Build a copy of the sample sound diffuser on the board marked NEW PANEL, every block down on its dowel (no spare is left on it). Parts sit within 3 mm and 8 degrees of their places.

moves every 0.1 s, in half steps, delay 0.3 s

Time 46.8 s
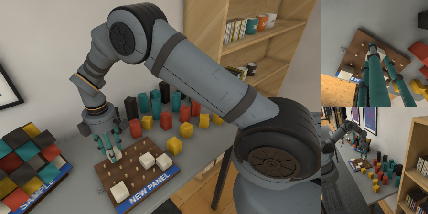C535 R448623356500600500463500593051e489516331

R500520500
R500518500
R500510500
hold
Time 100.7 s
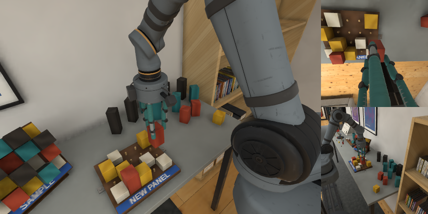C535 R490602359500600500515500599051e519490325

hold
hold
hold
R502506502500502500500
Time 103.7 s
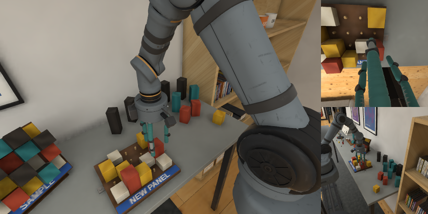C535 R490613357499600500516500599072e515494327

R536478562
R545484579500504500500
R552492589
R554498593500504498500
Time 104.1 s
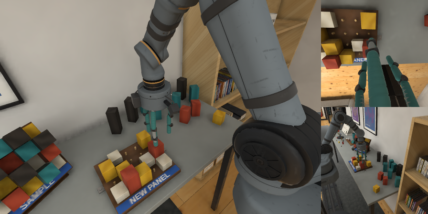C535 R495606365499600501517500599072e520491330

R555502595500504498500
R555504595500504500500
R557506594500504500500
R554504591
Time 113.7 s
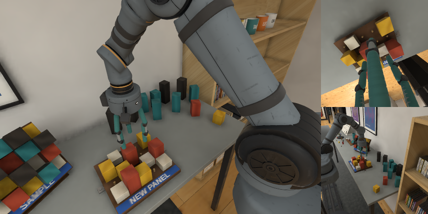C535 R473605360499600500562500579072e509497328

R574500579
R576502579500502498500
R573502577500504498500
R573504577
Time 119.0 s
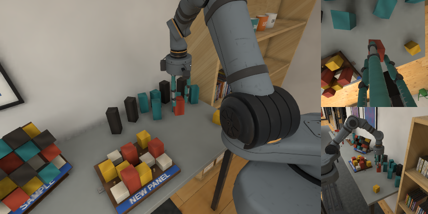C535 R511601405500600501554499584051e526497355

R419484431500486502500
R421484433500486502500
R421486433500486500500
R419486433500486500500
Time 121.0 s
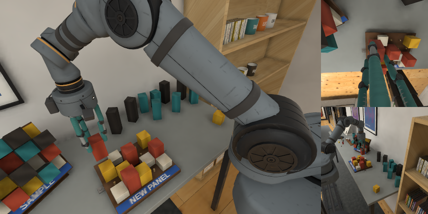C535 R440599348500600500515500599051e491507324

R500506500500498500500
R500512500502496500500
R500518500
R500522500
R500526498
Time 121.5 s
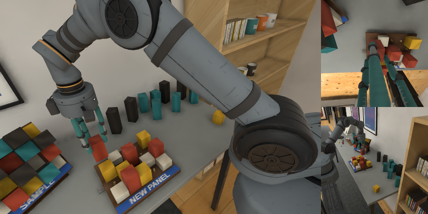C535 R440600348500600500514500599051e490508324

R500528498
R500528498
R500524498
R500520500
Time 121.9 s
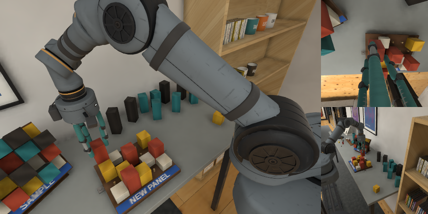C535 R440606348500600501513499599051e489510324

R502518502
R502520502
R502522500
R500520500500500502500
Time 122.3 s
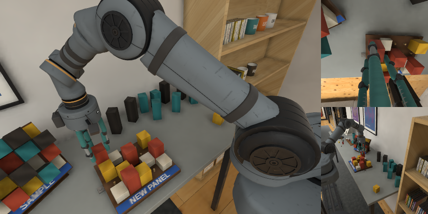C535 R440611347500600501513499599051e488512325

R500518500
hold
hold
R500504498500500498521
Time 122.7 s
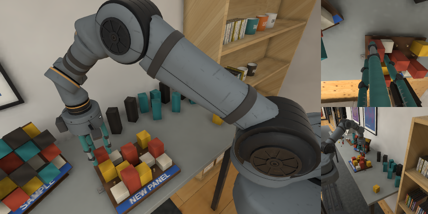C535 R440615348499600501513499599051e487514325

hold
hold
hold
hold
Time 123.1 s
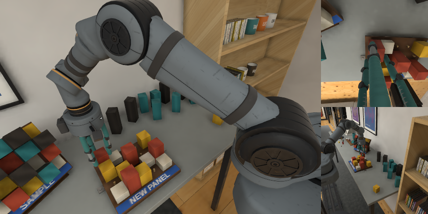C535 R440616348500600501513499599054e487514325

hold
hold
hold
R500490500
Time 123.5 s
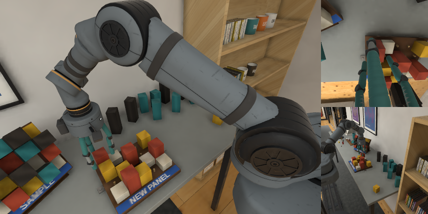C535 R440616347500600501513499599072e487514325

R502480502
R504464506
R509454513
R516450529
R525456544
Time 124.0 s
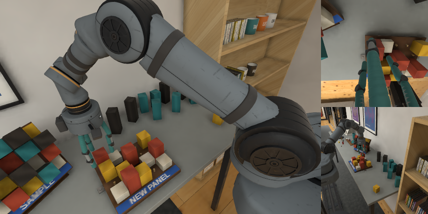C535 R441612348500600501513499599072e488512325

R536464564e526482530
R545472579e529488538
R552480585
R554490589500502498500
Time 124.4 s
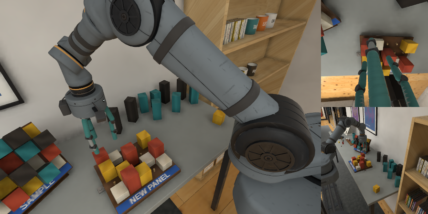C535 R446602357499600501513499599072e494506329

R554496593
R554500593
R552500591
R552502589500502500500
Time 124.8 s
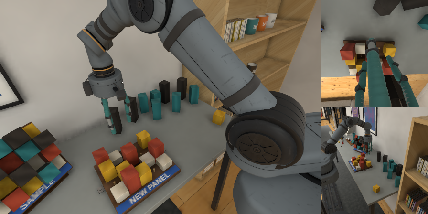C535 R458599376500600501514499599072e500504340

R552502589
R554502591
R554502593
R554502591
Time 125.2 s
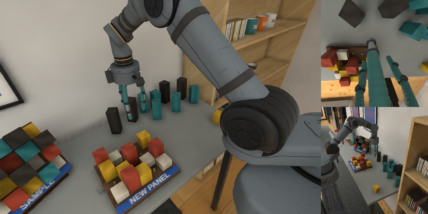C535 R470600396500600500514500599072e506505354

R550502587
R545502579500502500500
R536506562e517524547
R527512546e514520531
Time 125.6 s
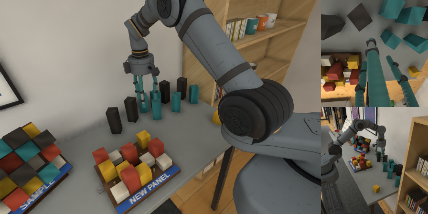C535 R482600415500600500514500599072e512508368

R516516527e507516518
R507516512
R502510504
R500504500
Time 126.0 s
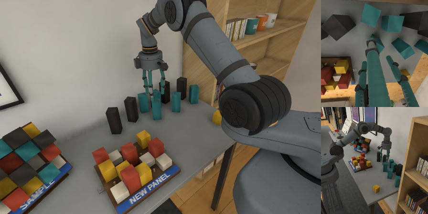C535 R488602425500600500515500599072e515513376

hold
hold
R498516500
R498532498
R498536498
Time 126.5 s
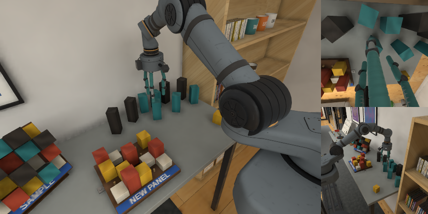C535 R489604426500600500515500599072e515514376

R500532500
R502526500
R500520500
R500512500
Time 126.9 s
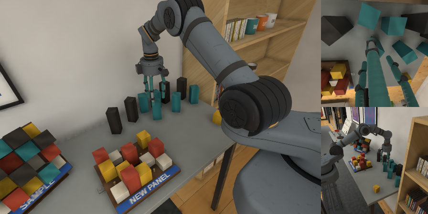C535 R488610426500600500515500599072e514517377

R500504500
hold
R500498500500500500460
hold
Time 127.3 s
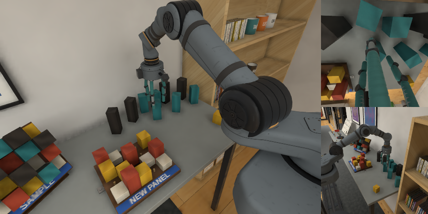C535 R488614426500600500515500599072e514518377

hold
hold
hold
hold
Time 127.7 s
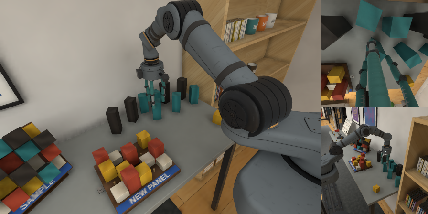C535 R488613426500600500515500599059e514518377

hold
hold
hold
hold
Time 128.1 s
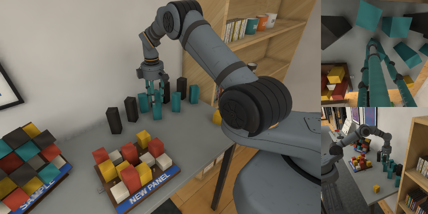C535 R488613426500600500515500599052e514518377

R500490500
R500476496
R501458488500498500500
R500444476500494500500
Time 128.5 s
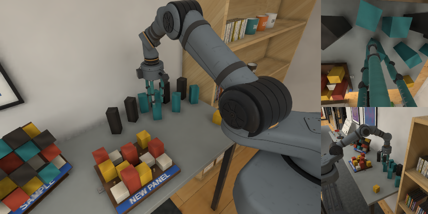C535 R488613426500600500515500599051e514518377

R501436454500492500500
R499436434500488498500
R500444414500484498500
R499454402498482498500
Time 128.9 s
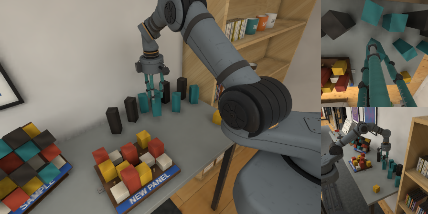C535 R488602420499600501512499599051e516509371

R499464396498482498500
R499472394498482498500
R501476392498480498500
R500478390498480498500
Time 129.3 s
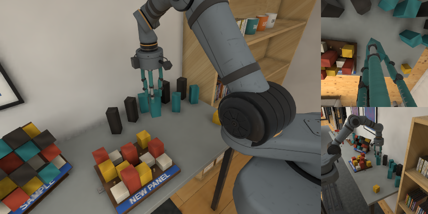C535 R488591400499600501499499600051e518496353

R501480392498480498500e512474415
R501480392498480498500
R498480390498480498500
R499480392498482498500
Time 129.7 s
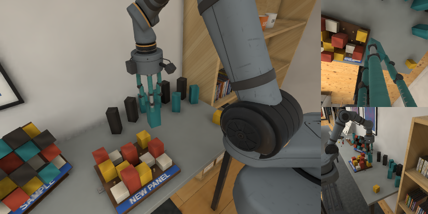C535 R487586377499600501484499599051e521488334

R499486400498482498500
R500494410498484498500
R499506430498488498500
R499516454500492498500
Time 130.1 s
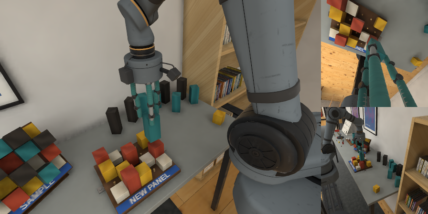C535 R487583354499600501470499595051e526483316

R498522476500494500500
R499522490
R502512498
hold
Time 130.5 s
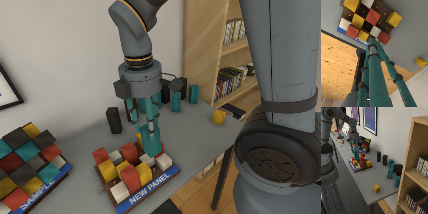C535 R486585343500600501464499593051e527483310

hold
R500506498500502500500
R500514496500506500500
R500520496
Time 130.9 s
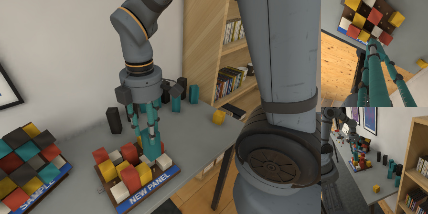C535 R487587342500600501463499593051e526483310

R502520498
R502524502
R500530504
R500528502
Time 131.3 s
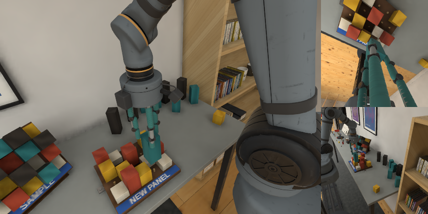C535 R487591342500600501466499594051e525484311

R500526500
R500526498
R498530494
R498528496
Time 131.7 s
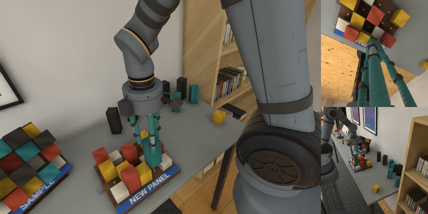C535 R487597342500600501466499594051e522485314

R500524500
R500520502
R500518502
R500518502
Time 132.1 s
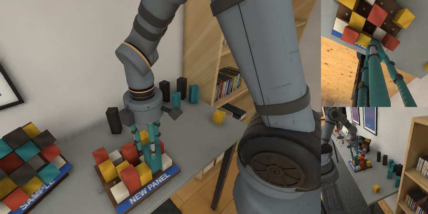C535 R486603342500600501466499594051e518487315

R500520500
R500520500
R500518500
R500510500
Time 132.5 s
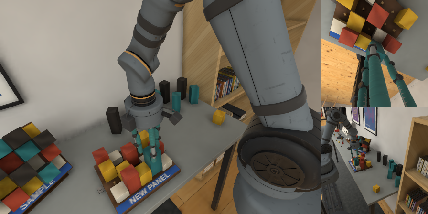C535 R486608342500600501466499594051e516489317

hold
hold
R500504498500500500521
hold
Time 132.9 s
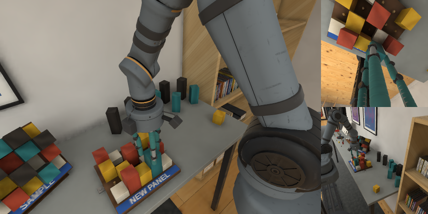C535 R486610342500600501466499594051e515490319

hold
hold
hold
hold
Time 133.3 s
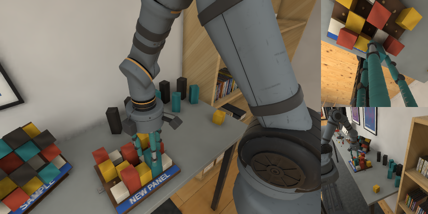C535 R486610342500600501466499594067e515490319

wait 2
R500490500
R500480500
R502466506
R505454516
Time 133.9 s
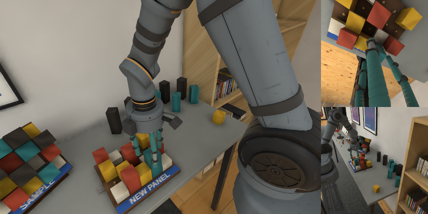C535 R486610342500600501466499594073e515490318

R508452532500502500500
R513460547500504500500
R521468569498506498500
R526478586498508498500e509506543
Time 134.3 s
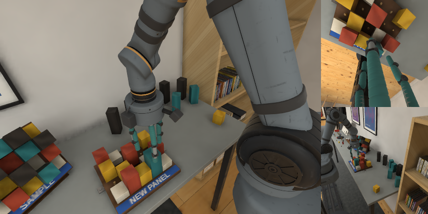C535 R487602344499600501466499594073e520486317

R527488598500508500500
R529496600500508500500
R529502600500508500500
R529506600502508500500
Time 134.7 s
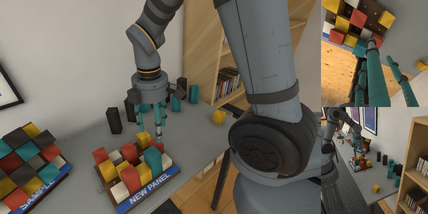C535 R492595360499600500471500596073e523487326

R529508600502508500500
R531508600502508500500
R531508600500508500500
R529506602500508500500
